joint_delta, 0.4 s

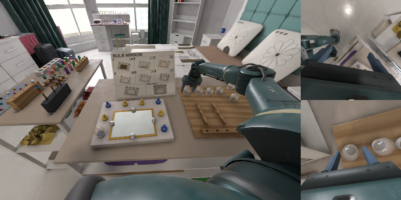R joints 78 55 -96 47 -87 60 17, 569 -556 845, 23 -9 -97, -41 -91 -2, 67. L joints 135 80 -110 128 111 -103 144, 311 322 1086, 1 0 -100, 100 7 1, 110. Torso joints 393. Base. Head -26 42. Camera 104 -37 1328, 67 -33 -67, -44 -90 0

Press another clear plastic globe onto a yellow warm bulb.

R491495501492503492496500 B500500500
